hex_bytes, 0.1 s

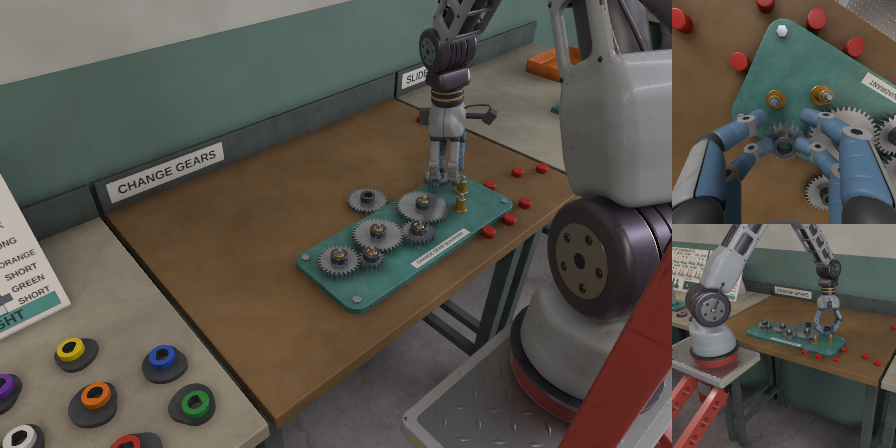R 227 544 858, 13 99 -5, -33 0 -94, 35, tips 19 -26 146, 18 26 147, -18 20 146, -18 -19 146. Base. Camera 608, 0 62 78, 100 0 0

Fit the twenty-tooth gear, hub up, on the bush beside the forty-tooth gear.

86F85B7B37F67DA89BB8F800800800800800800800800800800800800800800800
